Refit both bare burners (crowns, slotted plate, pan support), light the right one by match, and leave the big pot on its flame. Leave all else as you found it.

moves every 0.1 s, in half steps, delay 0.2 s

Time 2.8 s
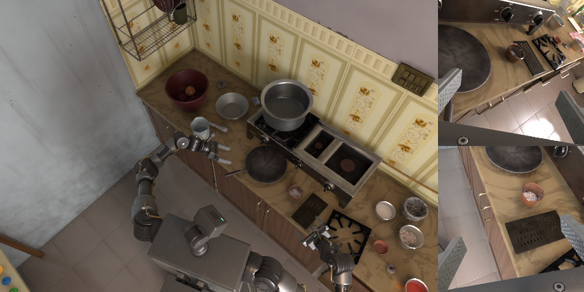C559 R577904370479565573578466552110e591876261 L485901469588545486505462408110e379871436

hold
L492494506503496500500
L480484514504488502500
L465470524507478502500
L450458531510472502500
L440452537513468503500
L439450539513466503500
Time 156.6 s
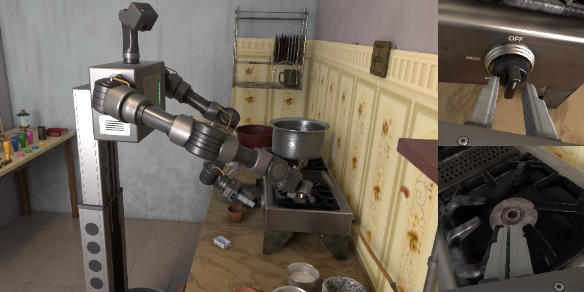C517 R580642568540553575588500453002e492578508 L540667589585547477473500404028e511599665

hold
L500500500500500500497
hold
L500500500500500500497
hold
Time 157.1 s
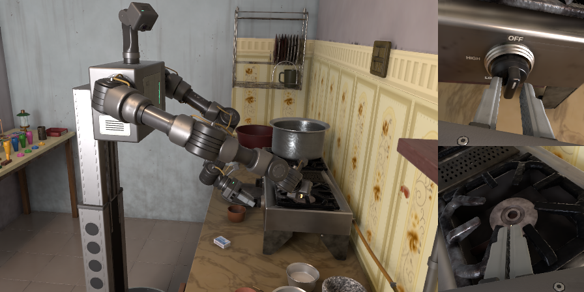C517 R580642568540553575588500453002e492578508 L540667589585547477473500404022e511599664

L500500502500500500497
hold
L500498500500500500497
hold
L500498500500500500497
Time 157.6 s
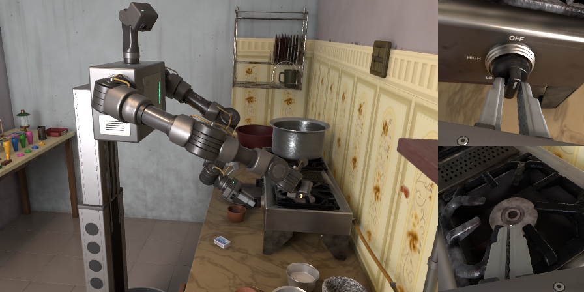C517 R580642568540553575588500453002e492578508 L540667589585547477473500404014e511599665

hold
L500498498496500500500
L500498498488500500500
L500498498478502500500e508486494
L500498498468502500500
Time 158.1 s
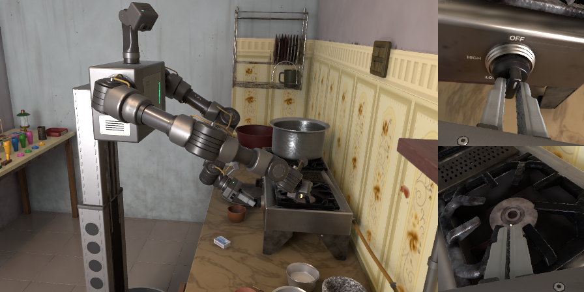C517 R580642568540553575588500453002e492578508 L540667589585547476474497404014e511599664

L500498498464502502500
L500498498462502502500
L500498498462500502500e498496484
L500498498462500502500e486526500
L500498500462500502500e480544514
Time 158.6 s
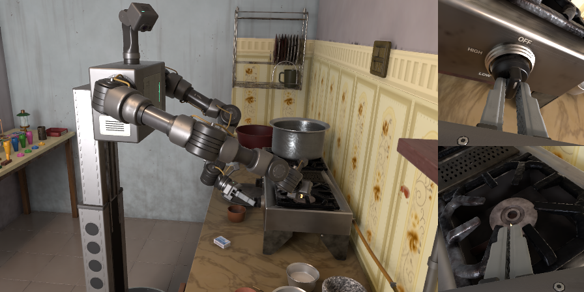C517 R580642568540553575588500453002e492578508 L540667589584539462474467409014e513595661

L500498500462500502500e478548520
L500498500462500504500e478544522
L500498500462500504500e474546526
L500498502464500502500e470550528
L500500502464500502500e468552530
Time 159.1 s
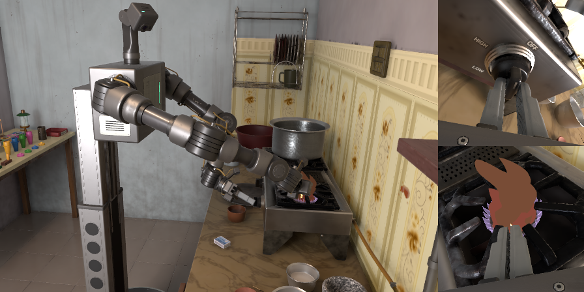C517 R580642568540553575588500453002e492578508 L540666588582527450475438426014e507606665

L500500502462500502500e466550526
L500500502462500502500e462550524
L500500502464500502500e458548521
L500500502464498502500e456548517
L500500502466498502500
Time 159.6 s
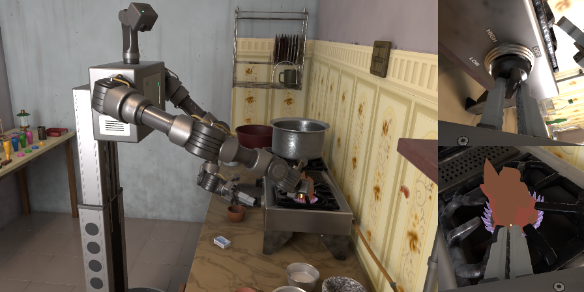C517 R580642568540553575588500453002e492578508 L540666588581512443477416451014e499618672

L500500504474498502500e466534506
L500502504484500500500
hold
L500502504498498500500
hold
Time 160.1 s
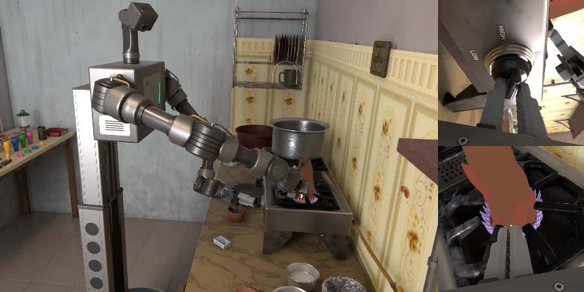C517 R580642567540553575588500453002e492578508 L540666588581502442479408468014e492625674

hold
R496490496 L500502504500500500518
R492478486
R488464474
R482454466 L500502504502498500500
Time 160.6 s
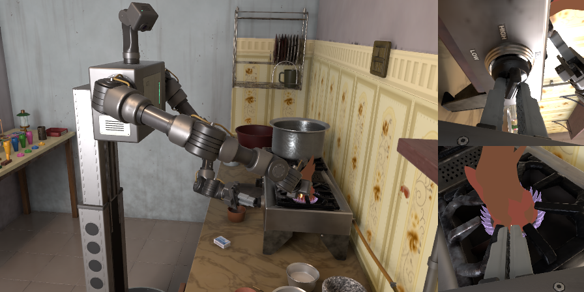C517 R579641566540553575588500453002e491576506 L540666588581501442479407469014e492625674

R480450464
R482452464
R488470476
hold
R500498502
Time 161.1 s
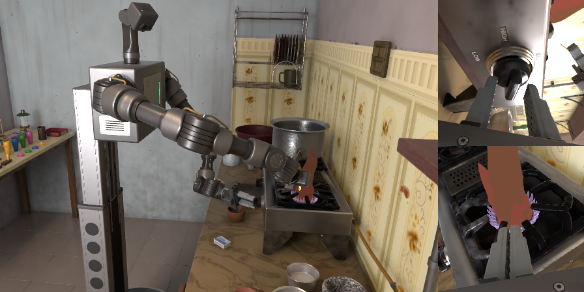C517 R575630558540553575588500453002e486568495 L540666589582502442479408468032e492625674

hold
hold
R492504490500504500500 L484500500e488512508
R482508476500508502500 L466498500e480520516
R467512460498514504500 L452490507504502500500e482516528
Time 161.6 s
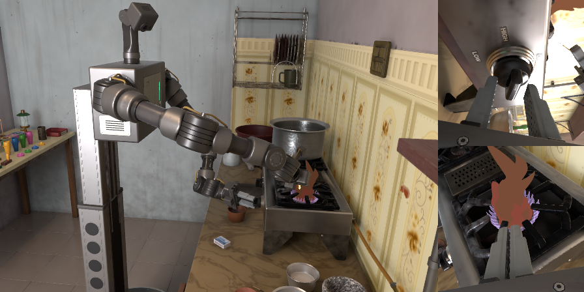C517 R574630558540553575588500453002e485568495 L539666589582502442479408468032e491626674

R455514449498518504500 L454476513510502502500e495504540
R447520439498520504500 L474454522520502504500e513488558
R443524431496522504500 L498436530530502506500e527474572
R443524429496524506500 L512426534536502506500e535462570
R443526431496524506500 L514428536536502504500
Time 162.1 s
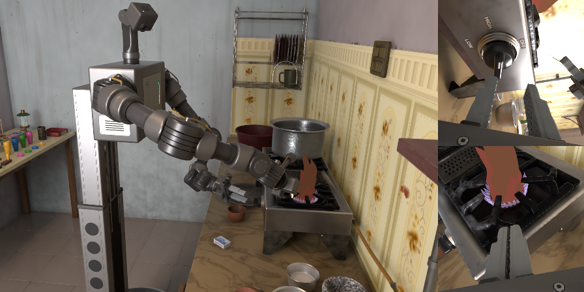C517 R563634544550556566579501439002e472569481 L531658593581512442482412456032e492625686

R445530433496524506500 L515434540536504504500
R445536431496524506500e439500461 L517442546536502506500
R445538433496524506500 L521454552536502506500
R445542435496526506500 L523466560536502506500
R447548437496526504500 L527476568536502508500e539416564
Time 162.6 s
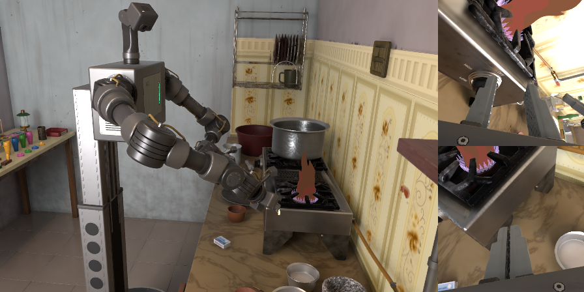C517 R549642526560561552564503423002e456569469 L535642604579534448484431430032e502612699

R451550441496524504500 L527484570534502508500e533408572
R457548449498520504500 L527492568530502506500e519416574
R465542456498518504500 L523500562526502504500
R467538460498516504500 L519504558524500506500
R470538462496516504500 L517506556524500506500
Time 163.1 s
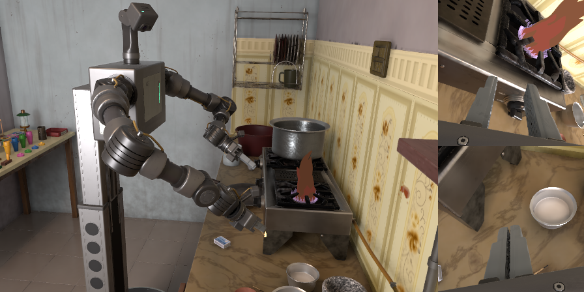C517 R537654512566565538547503412002e444573464 L542638620576550459485452413032e508592716

R470538462496516504500 L519506558524502506500e494474534
R470540462498516504500 L519508560524502506500
R465546456498518504500 L523510570530502506500
R457554449496522504500 L529510580534502506500
R455554447496524504500 L533508588536502508500
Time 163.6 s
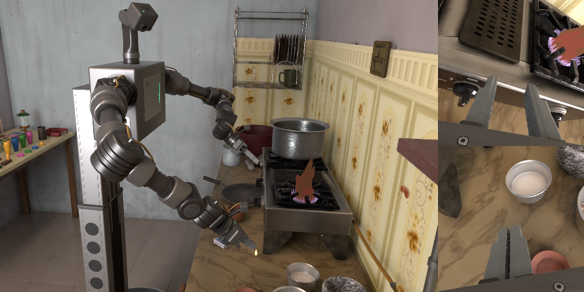C517 R529665502568568526534502406002e438576463 L547638636574561471486471405032e507585724

R459550451496522504500 L531506588538500508500
R470538462498516502500 L525506574532500508500
R478526474498510502500 L519506554524500506500
R488514486498506502500 L510506530514500504500
hold
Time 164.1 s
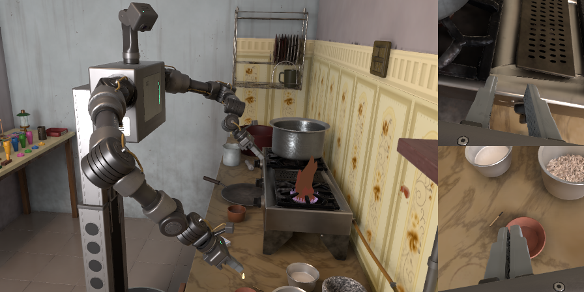C517 R520676491570570513518501402002e433580462 L554639655570570488486497401032e509576726

hold
hold
hold
R508510502
R516522502
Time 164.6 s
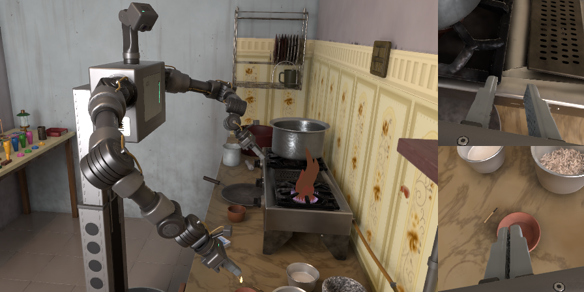C517 R519677490569571512517500401002e433580463 L555640656570571490486500401032e509576726

R524540504e536528520
R528550504500500498500e540536525
R526552506
R520548504
R512536502
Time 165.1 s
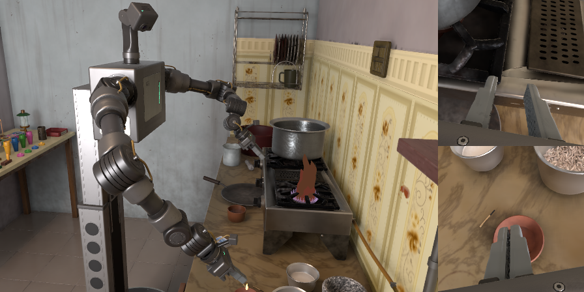C517 R525687491570570512517500401002e441587467 L555640656570571490486500401032e509576725

R506528502
hold
R500506502
R500500500
hold
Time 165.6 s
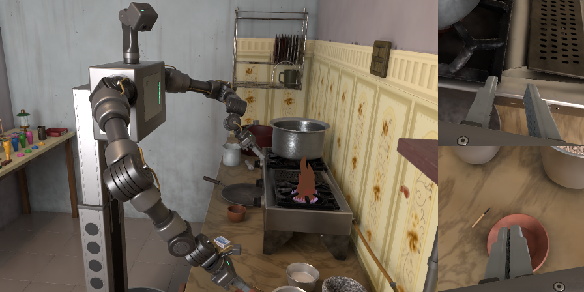C517 R527693491570570512517500401002e443592471 L555640656570571490486500401032e509576725

hold
hold
R500500500500500500513
hold
hold
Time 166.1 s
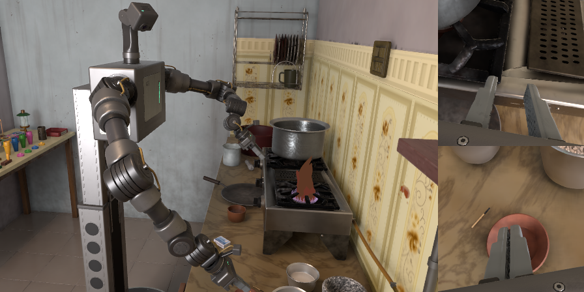C517 R527693491570570512517500401002e443592471 L555640656570571490486500401032e509576726

hold
hold
hold
R500482500500500500531
R498462500
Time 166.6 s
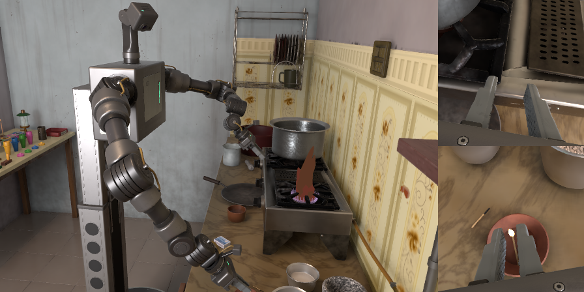C517 R527693491570570512517500401015e443592471 L555640656570571490486500401032e509576726

R490440496
R480424498
R478412502
R490408510500502500500
R522416524500504502500
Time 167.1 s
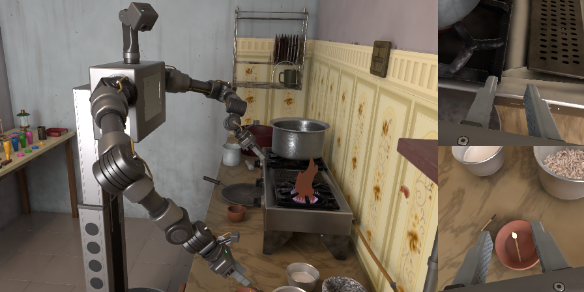C517 R524677491570570512517500401046e436581464 L555640656570571490486500401032e509576725

R554426537500506502500e532470502
R573432545500506502500e552472509
R575434545500506502500
R573432545500508502500
R571432545500508500500
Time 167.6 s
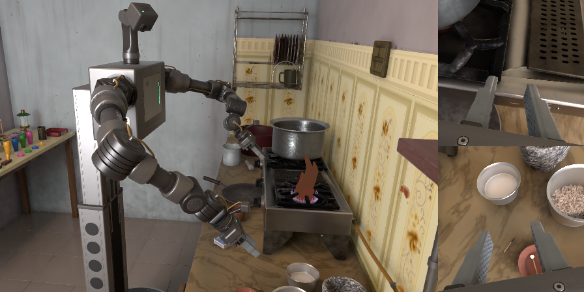C517 R536658500570571508512500401046e443573464 L555640656570571490486500401032e509576725

R571432545500506500500
R575432545500506502500
R573432543500508502500
R575432543500508502500
R573432545500508500500
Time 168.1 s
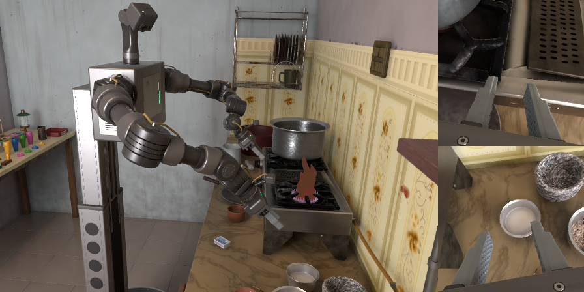C517 R554641511570572504505500400046e460567471 L555640656570571490486500401032e509576725

R571432545500506500500
R571432545498506502500
R573432543498508502500e573454561
R573434545500508502500
R571434545500508502500
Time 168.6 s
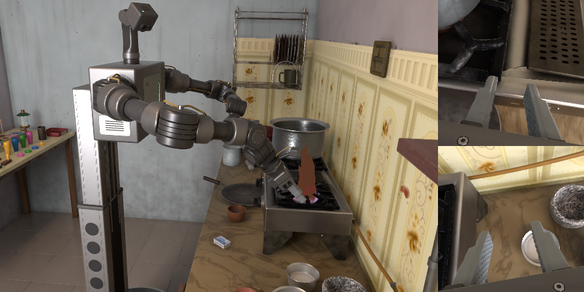C517 R573623522569572499499500400046e478558484 L555640656570571490486500401032e509576725

R571432545500506500500
R569432543500506500500
R567436541500506500500
R562440537498506500500
R548456529498506500500
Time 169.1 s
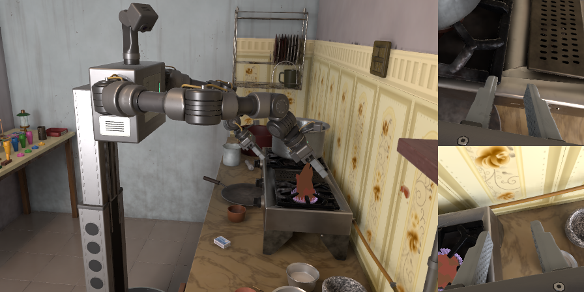C517 R591606533568573496493501400046e492548503 L555640656570571490486500401032e510576725

R532468520500504500500
R514486508
hold
hold
hold
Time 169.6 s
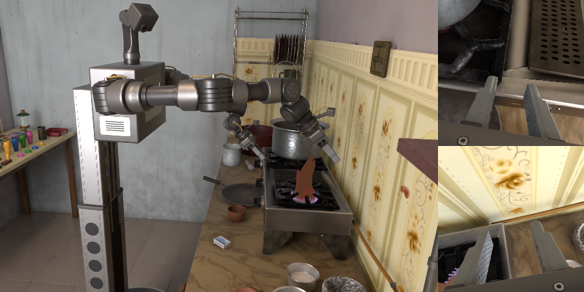C517 R599599538568573494491500400046e497545514 L555640656570571490486500401032e510576725

hold
B497500502
B489500508
B477500517
B464499526
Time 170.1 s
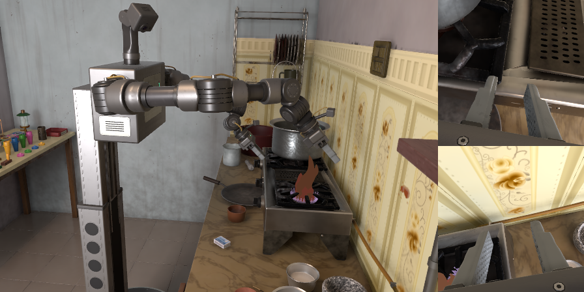C517 R599600539568574494492500400046e496545515 L554640657570571491487500401032e507576726

R486488508 L486492506 B454499534
B446498540
L490494504 B439497544
B436497546
B435497545
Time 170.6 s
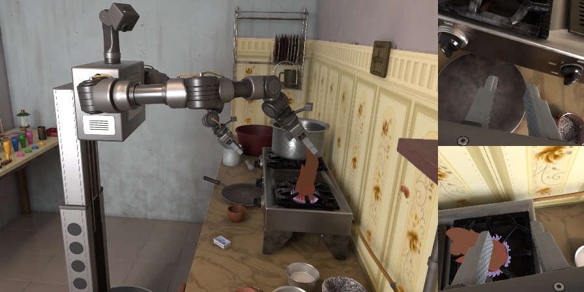C517 R581599569568573503505500400046e484545531 L521640680571571500500500400032e466576742

B437497544
B442498541
B448498535
B457499530
B467499524
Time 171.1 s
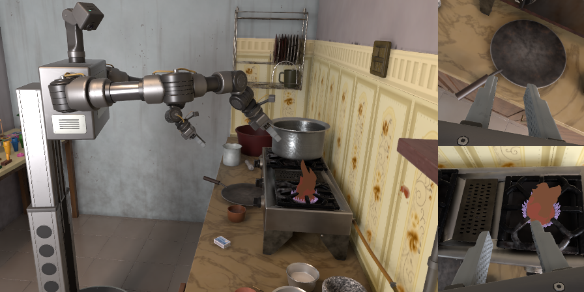C517 R553599600567573514520500402046e464545547 L476639700570570511516500401032e413576752

L508504498 B479499515
R510508496 L510504496
R510506496 B505500502
B516500505
B527500511
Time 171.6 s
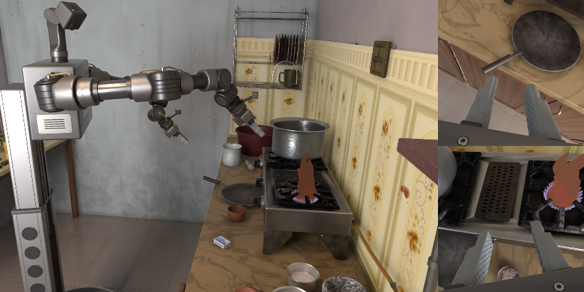C517 R545598608566573517525500403046e458545551 L463639704570570514520500402032e398576754

B537500515
B546501519
B553501522
R504504504 L502504504 B558501522
B562501521
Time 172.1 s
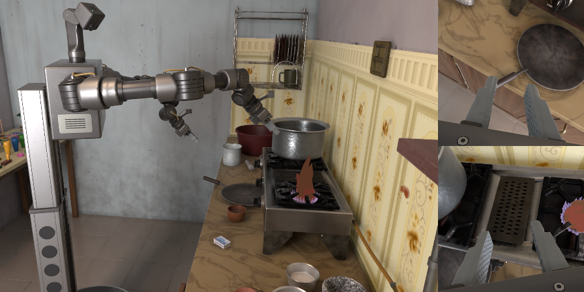C517 R566599624565573521531500405046e482545563 L479639716568571518526500403032e411576762

L500500500 B563501522
B562501522
R498498502 B559501522
B554501520
B547501517
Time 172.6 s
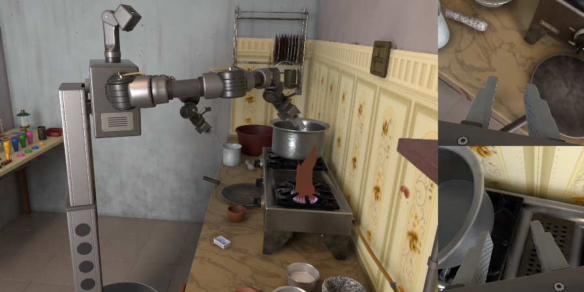C517 R598600651563573526538500407046e518545583 L504640735567571524533500406032e431576776

R496496496 B539501513
L496496496 B530501510
B518500505
B507500501
hold
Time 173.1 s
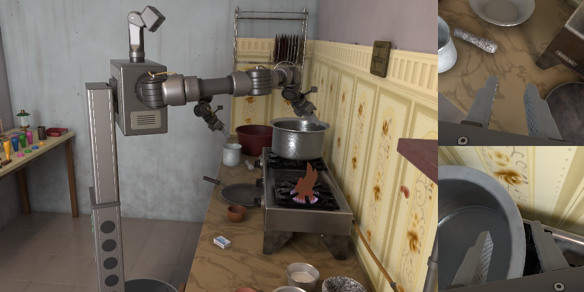C517 R615600668561574529542500409046e538545596 L517640748565571527538500407032e442576784

hold
R494494494 L508486496500500500514 B500500500
R498498492 L528476494
R500500490500502500500 L552458489
R498498490 L564442481500498502500e568434469
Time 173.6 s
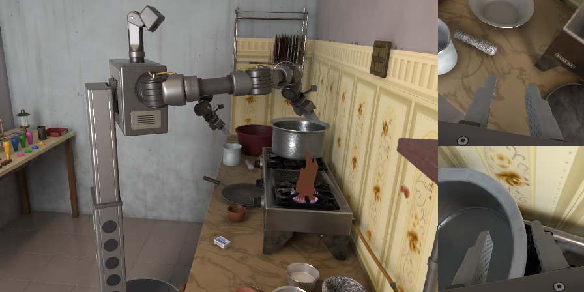C517 R613598667562573529542500409046e538544595 L518637747565571527538500407046e444574783

R496494492 L570428477e576402461
L572422477500498500500e567394459
L574424479e555408457
R498500500 L576428481500498502500
R500502502 L580434479
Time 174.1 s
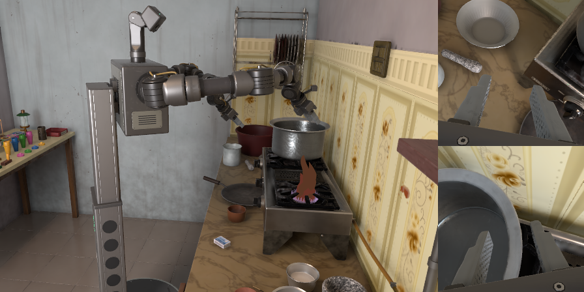C517 R613598665562573528542500409046e539544593 L536620742565571527539500408046e460554774

L586438477
L590446473498498500500
L592452473
L594462473500498500500
L596468473
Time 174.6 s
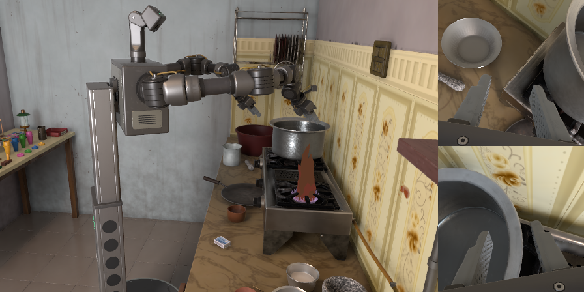C517 R613598666562573528542500409046e539544593 L558605736563572528541500409046e472544759

L596474473
L590478475500500500500
L568484481
L544490487
L520494496
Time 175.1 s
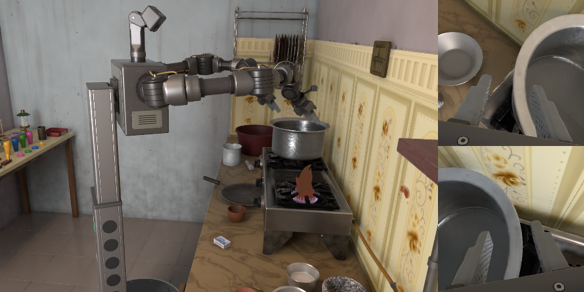C517 R613598666562573528542500409046e539544593 L581599729562573528541500409046e483542738

hold
hold
hold
hold
hold
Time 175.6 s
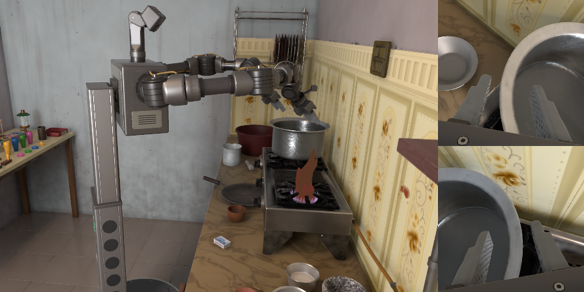C517 R613598666562573528542500409046e539544593 L584598729563573528541500409046e485542735

hold
R500500498
hold
hold
L500500500
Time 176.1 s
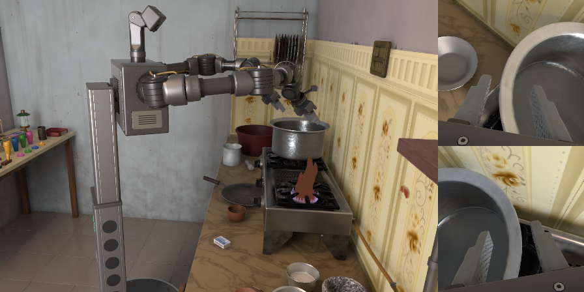C517 R613598665562573528542500409046e539544593 L584598729563573528541500409046e485542735

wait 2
R506510504 L506512502500498500500
R512524506 L512526506
R520542510 L522544510500500502500
R526554512 L528554512500500502500
R522556514 L524554510
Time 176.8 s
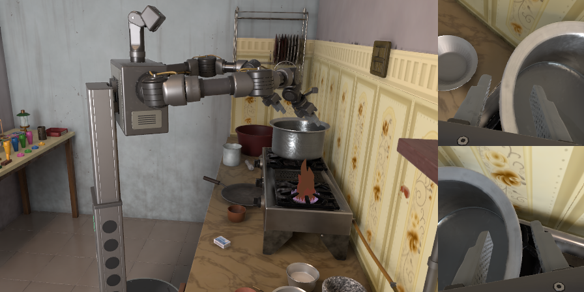C517 R615603666562573528542500409046e539547595 L586603730562573529542500409046e486546732

R518548508 L516550508
R510538506 L510540506
R504528502 L506528502
R500516502 L502514500
L500504502
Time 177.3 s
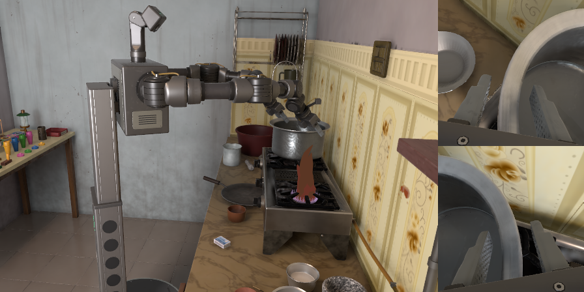C517 R619615669562573528542500409046e538554601 L591615732562573529542500409046e488554725

hold
hold
hold
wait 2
R500498500
hold
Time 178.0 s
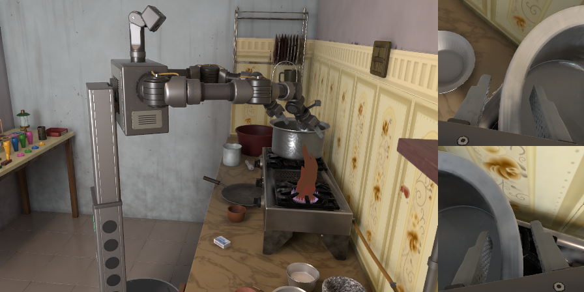C517 R620615669562573528542500409046e538555601 L591615732562573529542500409046e488555725

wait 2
R498500502502500500460 L500500500500500500460
R498500502502500500460 L500500498500500500460
R500500500500500500460 L500500498500500500460
R500500498500500500470 L498500500500500500460
L498498502500500500470
